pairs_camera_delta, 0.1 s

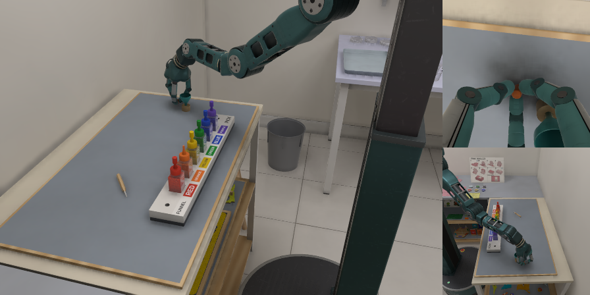R -170 -186 1539, -10 79 61, 76 45 -46, 9, tips 0 -11 153, 11 7 153, -12 7 153. Base. Camera 706, -1 -84 -54

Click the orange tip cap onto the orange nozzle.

position x=-8 y=-23 z=-29 rotation rx=-0.5 ry=-1.5 rz=-0.6 grip=-9 thumb thumb_x=+0 thumb_y=+7 thumb_z=-3 index index_x=-8 index_y=-5 index_z=-5 middle middle_x=+8 middle_y=-5 middle_z=-4 | base forward=+0 left=+0 turn_left=+0.0
